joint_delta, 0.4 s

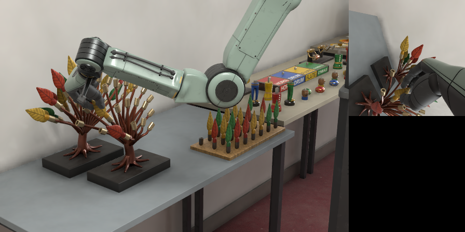R joints -34 22 90 -53 -97 11, 616 137 269, -7 -66 -75, 99 -11 0, 13, tips 19 40 148, 31 72 149, 8 72 149, -14 49 73. Torso joints 751. Camera -335 1429 780, 45 -83 -33, -88 -47 -1

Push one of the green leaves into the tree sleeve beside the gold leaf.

R523483610546487472514t500494500i500507500m500508500r500499506
